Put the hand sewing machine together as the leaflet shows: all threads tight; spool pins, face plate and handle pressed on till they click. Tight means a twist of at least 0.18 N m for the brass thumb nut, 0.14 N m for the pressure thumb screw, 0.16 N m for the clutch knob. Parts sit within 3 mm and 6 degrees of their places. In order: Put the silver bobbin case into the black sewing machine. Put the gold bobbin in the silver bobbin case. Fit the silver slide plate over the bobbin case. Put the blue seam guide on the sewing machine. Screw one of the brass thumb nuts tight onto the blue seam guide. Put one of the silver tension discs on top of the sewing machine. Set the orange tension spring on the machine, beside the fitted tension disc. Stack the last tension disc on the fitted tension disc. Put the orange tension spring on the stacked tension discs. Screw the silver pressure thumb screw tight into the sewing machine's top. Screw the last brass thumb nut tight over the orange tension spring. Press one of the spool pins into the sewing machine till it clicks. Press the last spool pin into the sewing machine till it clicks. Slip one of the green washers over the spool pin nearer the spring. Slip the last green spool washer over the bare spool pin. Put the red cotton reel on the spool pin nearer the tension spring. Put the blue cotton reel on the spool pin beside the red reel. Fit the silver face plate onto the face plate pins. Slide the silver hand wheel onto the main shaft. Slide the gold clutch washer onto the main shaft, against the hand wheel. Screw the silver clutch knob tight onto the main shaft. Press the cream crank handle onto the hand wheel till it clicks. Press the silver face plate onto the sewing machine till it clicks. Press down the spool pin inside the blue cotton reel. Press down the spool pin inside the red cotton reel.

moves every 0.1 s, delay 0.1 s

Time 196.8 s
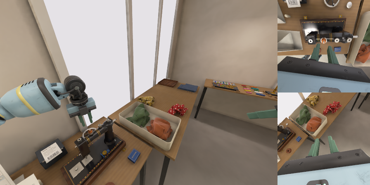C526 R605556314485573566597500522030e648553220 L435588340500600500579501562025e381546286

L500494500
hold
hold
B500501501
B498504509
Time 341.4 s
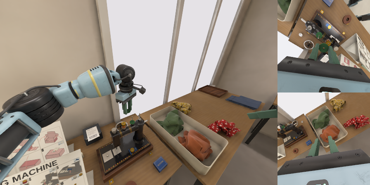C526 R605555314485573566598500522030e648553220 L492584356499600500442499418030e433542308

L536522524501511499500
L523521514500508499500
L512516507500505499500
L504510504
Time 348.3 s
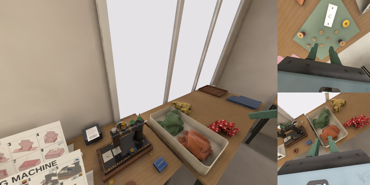C526 R605555314485573567597500522030e648553220 L304632215501600501592499460037e370563178

L470524492499492501500
L483513498500495501500
hold
L499501502
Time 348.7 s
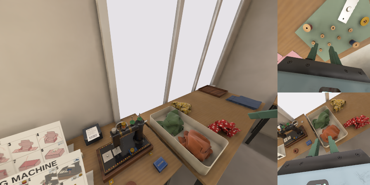C526 R605555314485573566597500522030e648553219 L295639212501600500595500468037e366566185

hold
hold
B498503497
B495511491
B492519484
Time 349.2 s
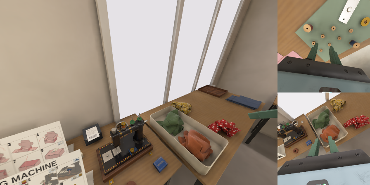C526 R605555314484573566597501522030e646553218 L295638212500600500595500468037e364566186

B489525479
B488527477
B490524479
B493517484
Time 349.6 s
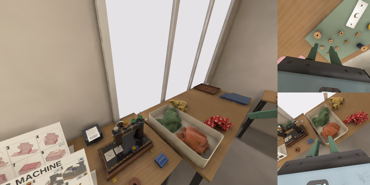C526 R605555314485573566597500522030e648553220 L295639213500600500595500468037e366566186

B496508492
hold
hold
hold
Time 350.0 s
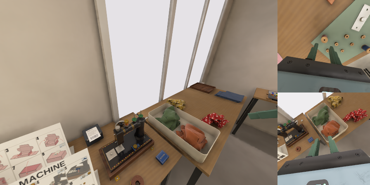C526 R605555314485573566598500522030e648553220 L295639213500600500595500468037e366566186

hold
hold
hold
hold
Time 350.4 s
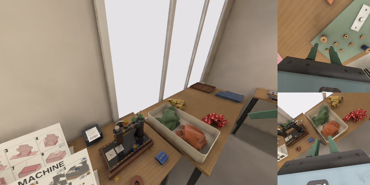C526 R605555314485573566597500522030e648553220 L295639213500600500595500468037e366566186

L502510499500500500506
L504521499
L503523499500499500500
L502520499
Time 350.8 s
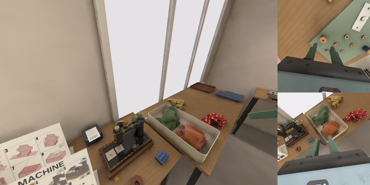C526 R605555314485573566597500522030e648553220 L296645212500600500595500468043e366569186

L502512500
hold
hold
hold
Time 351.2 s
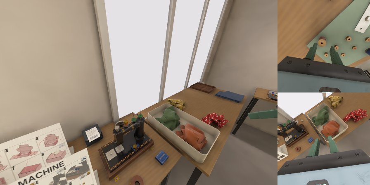C526 R605555314485573566597500522030e648553220 L297649212500600500595500469043e366570187

L497508503
L495516506
L496519505
L499518501
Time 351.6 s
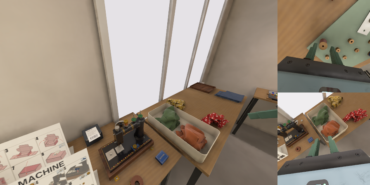C526 R605555314485573566597500522030e648553220 L295654214500600500595500469043e365573191

L500512499
L500506500
hold
hold
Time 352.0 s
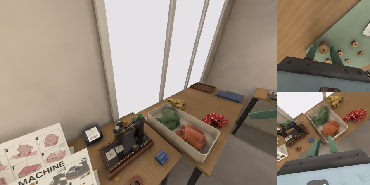C526 R605555314485573566597500522030e648553220 L295658214500600500595500469043e364575193

L500500500500500500482
hold
hold
hold
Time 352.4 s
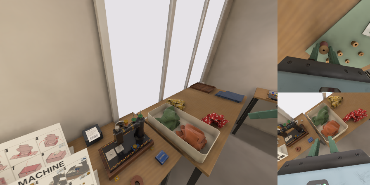C526 R605555314485573566597500522030e648553220 L295658214500600500595500469029e364575193

hold
L500499500500500500496
hold
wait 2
L501491501500501500500
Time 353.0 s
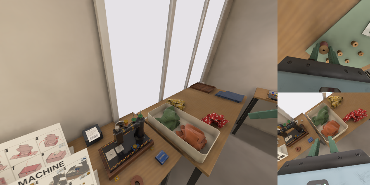C526 R605555314485573566597500522030e648553220 L295658214500600500595500469029e364575193

L502480505500504500500e503491490
L507471515500510500500e502486488
L513466526500516500500e502481487
L518463537500521500500e501481490
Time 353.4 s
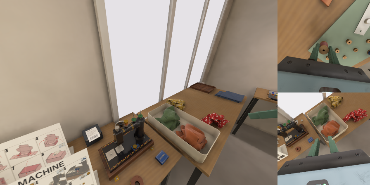C526 R605555314485573566597500522030e648553220 L298648218500600500591500458029e365571189

L522462543500523499500e500483495
L526463545500524499500e498485499
L528465546500524500500e497487502
L529467546500522500500e495490506
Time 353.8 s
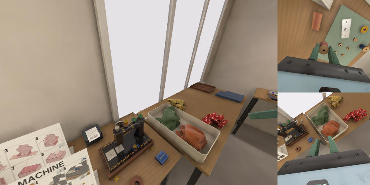C526 R605555314485573566597500522030e648553220 L310630239499600500568500426029e365562186

L530469547500522499500e494492510
L532471547500521499500e493493513
L534472547500521499500e492494517
L535473546500520499500e491495520
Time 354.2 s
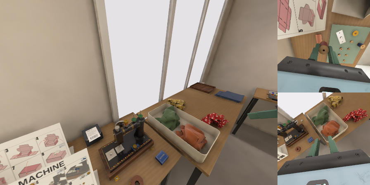C526 R605555314485573566597500522030e648553220 L322618257500600500544500410029e363559190

L537476545500519500500e490495524
L540477545500518500500e490496527
L541479543500517499500e491497529
L542481543501516499500
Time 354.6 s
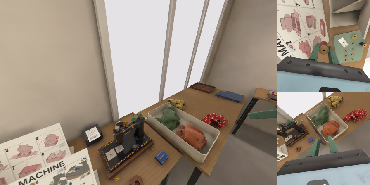C526 R605555314485573566597500522030e648553220 L342606279500600500513500401029e358556203

L544483543500515499500
L546483541500514500500
L548485540500514500500
L549488539500513499500
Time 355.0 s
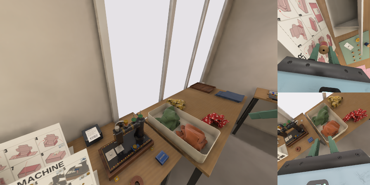C526 R605555313485573566597500522030e648553219 L362598297499600500490500400029e355553220

L550489538500512499500
L551490536500510500500
L552491535501510500500e507491549
L553493534501510500500e511490549
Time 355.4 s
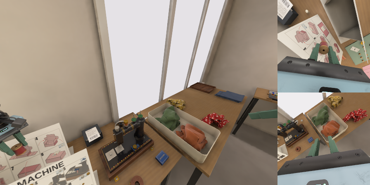C526 R605555313485573566597500522030e648553219 L385594313500600500473500404029e356550242

L554492533500509499500e515490550
L555495531500508499500e518491549
L555495530501507500500
L556495529500507500500
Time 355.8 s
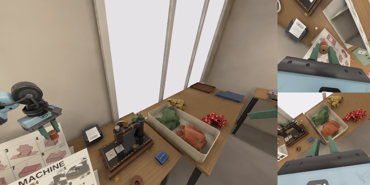C526 R605555314485573566597500522030e648553220 L410591327500600500461500408029e365546265

L556494528500506499500
L557495527500506499500
L558495527501506500500
L558495526501506500500e543491540
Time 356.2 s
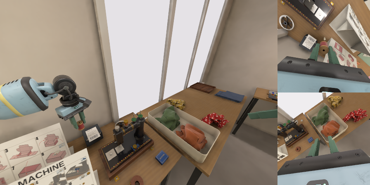C526 R605555314485573566598500522030e648553220 L435589339500600500453500412029e381544285

L557495525500505500500e546491536
L558493525500505500500e550493533
L558493525501505499500e552494529
L558493526501504499500
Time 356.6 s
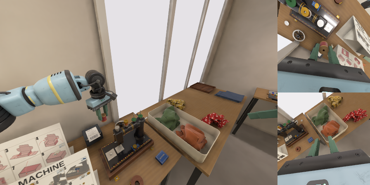C526 R605555314485573566598500522030e648553220 L458587349500600499447499415029e397541297

L558493526501504500500
L557493525501504500500
L553495524501504500500
L540502519501504500500
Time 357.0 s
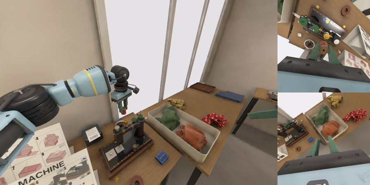C526 R605555314485573566598500522030e647553220 L486584361500600500441500419029e431539307

L525507512
L510506507
L502503503
L500501501
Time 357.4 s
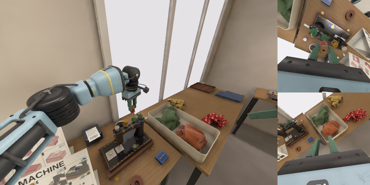C526 R605555314485573566597500522030e648553220 L493586364500600500440500420029e441540308

hold
hold
hold
L502504497
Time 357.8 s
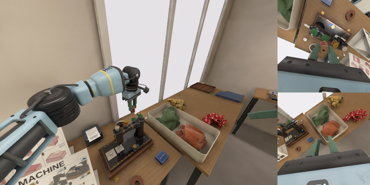C526 R605555314485573566597500522030e647553220 L493586364500600501440500420029e441540308

L505507494
L505506495
hold
L501500500499501500500
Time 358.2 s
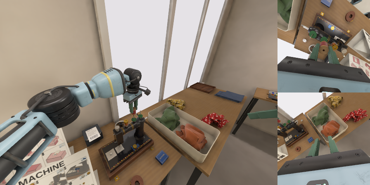C526 R605555314485573566597500522030e648553220 L495588362500600501440500420029e440541308

L500500500
hold
hold
L500500500501500501500
L499501500
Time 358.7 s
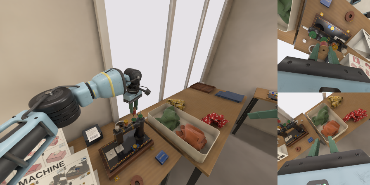C526 R605555314485573566597500522030e648553220 L495588362500600500439500421029e441541308

L500502500
L500506500
L500514500
L499521500
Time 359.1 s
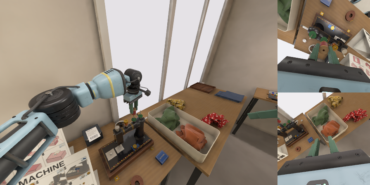C526 R605555314485573566597500522030e648553220 L495590362499600501439500421029e440543308

L499523501
L500520500
L500512500
hold
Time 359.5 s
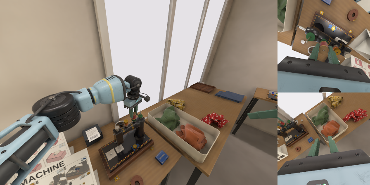C526 R605555314485573566597500522030e648553220 L495599362499600500439500421029e439547309

hold
hold
L500500500500499500510
L500500500500499500506
hold
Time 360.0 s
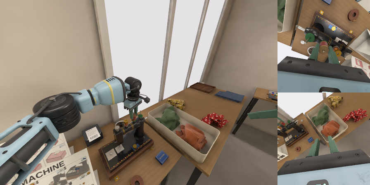C526 R605555314485573566597500522030e648553220 L495600362499600501439500420037e439547309

hold
L500494500
L501485500
L497478498501498500500
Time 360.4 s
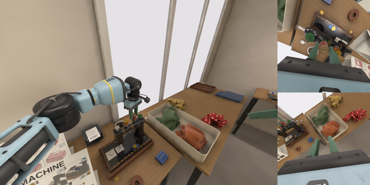C526 R605555314485573566597500522030e648553220 L495598362499600501440500420035e440545308

L490478495503493499500
L479478492505486498500
L466478487507478496500
L458477483509473495495
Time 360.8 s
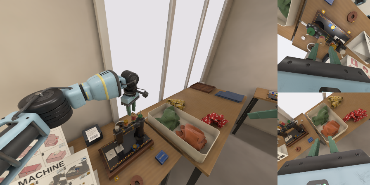C526 R605555314485573566597500522030e647553220 L488588360501600507453506412035e424540307

L453477480510470493500
L452478479510470492500
L452479478508471491500e441492469
L452480478508472489500e445494465
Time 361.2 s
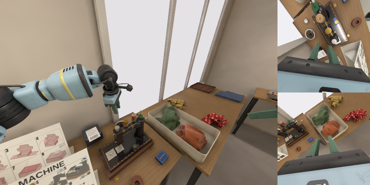C526 R605555314485573566597500522030e648553220 L470579352505598522491522403030e403537299

L451482477508472488500
L452484475507473488500
L451484474507474487500
L452486474507475486500
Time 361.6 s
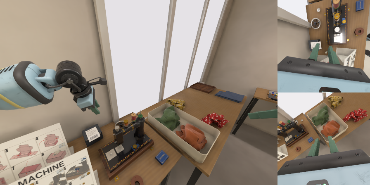C526 R605555314485573566597500522030e648553219 L446570341510592539541532415030e374538276

L452486474506476485500
L451485474506476484500
L451483475506476483500
L451482475505477482500
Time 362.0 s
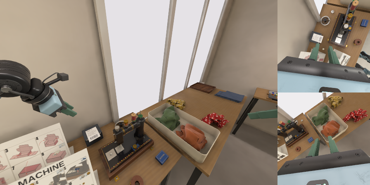C526 R605555314485573566597500522030e648553219 L424563329514584553576525440030e359544250

L453482477505478482500
L459484480505481483500
L468488485504486487500
L479493491502491492500
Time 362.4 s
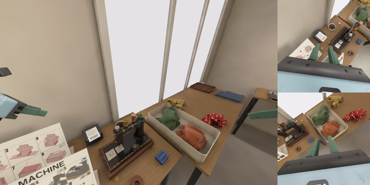C526 R605555314485573566597500522030e648553220 L407557321518576563594507466030e355550231

L491497497
L498499500500499499500
hold
hold
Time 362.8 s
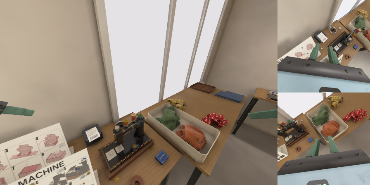C526 R605555314485573566597500522030e648553219 L401554318518573566596500474030e355551225

B500500501
B499502506
B499505513
B498508521
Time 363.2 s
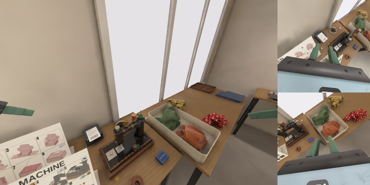C526 R605555314485573566597500522030e647553220 L401554318518573566596500474030e354551224

B497510528
L499501500 B496512535
B495515542
B495517548
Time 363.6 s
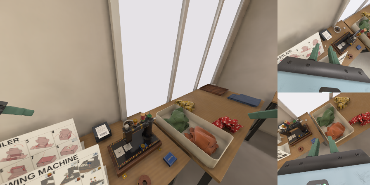C526 R605555314485573566597500522030e648553220 L401555318518573566596500474030e355551225

B494519554
B493521559
B492522564
B492524568
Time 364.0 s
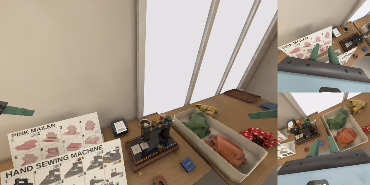C526 R605555314485573566597500522030e647553219 L401555318518573566596500474030e354551224

B491525572
B491526576
B491527578
B490528580
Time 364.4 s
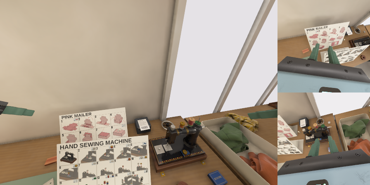C526 R605555314485573566597500522030e646553224 L401555318518573566596500474030e353551220

B490529581
B490529582
B490529582
B490528581
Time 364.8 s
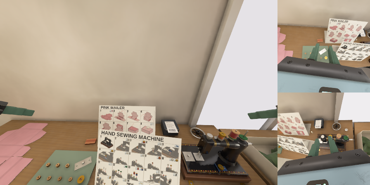C526 R605555314485573566597500522030e646553224 L401555318518573566596500474030e353551220

B490528580
B490527578
B491526575
B491525571
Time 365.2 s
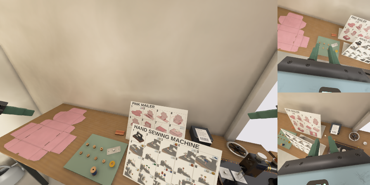C526 R605555314485573566597500522030e648553220 L401555318518573566596500474030e355551225

B492524568
B493522563
B493520558
B494518553
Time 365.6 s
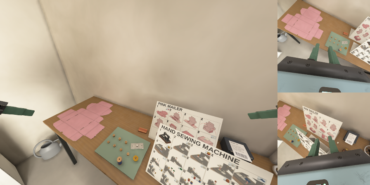C526 R605555314485573566597500522030e648553220 L401555318518573566596500474030e355551225

B495517547
B496514540
B496512534
B497510527
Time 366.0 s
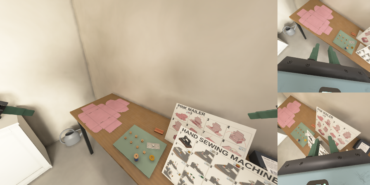C526 R605555314485573566597500522030e647553221 L401555318518573566596500474030e354551223

B498507520
B499504512
B499502505
hold
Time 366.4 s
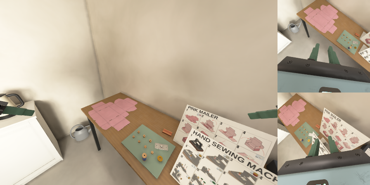C526 R605555314485573566598500522030e648553220 L401555318518573566596500474030e355551225

hold
hold
hold
R486504504497499498513
